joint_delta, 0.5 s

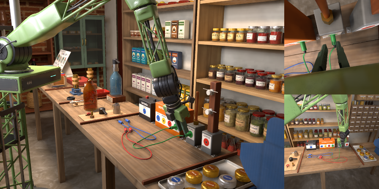R joints 8 59 103 -96 -20 45, 923 -37 65, 29 31 -91, 72 -69 0, 26. Torso joints 816. Base. Camera 1016 -1151 501, -24 94 -24, 97 25 0

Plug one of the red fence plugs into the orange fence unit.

R529474610489455272500 B500500500
